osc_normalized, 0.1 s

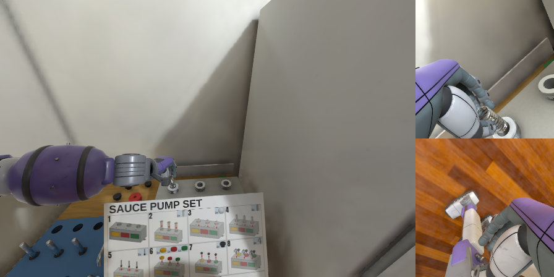R -28 -214 491, 75 43 -51, -60 12 -79, 30, tips 15 25 124, 21 69 125, 4 69 126, -12 70 122. L 547 239 975, 26 1 -97, -97 -2 -26, 13, tips 15 -34 123, 24 -62 125, 5 -62 125, -10 -42 56. Base. Camera 173 18 1353, 88 17 -45, 20 -98 0

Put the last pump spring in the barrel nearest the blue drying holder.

[0.000, 0.000, 0.000, 0.000, 0.000, 0.000, 0.38, 0.000, 0.000, 0.000, 0.000, 0.000, 0.000, 0.000, 0.000, 0.000, 0.000, 0.000, 0.000, -0.012, -0.002, -0.003, 0.000, 0.000, 0.000, 1.00, 0.000, 0.000, 0.000, 0.000, 0.000, 0.000, 0.000, 0.000, 0.000, 0.000, 0.000, 0.000, 0.000, 0.000, 0.000]
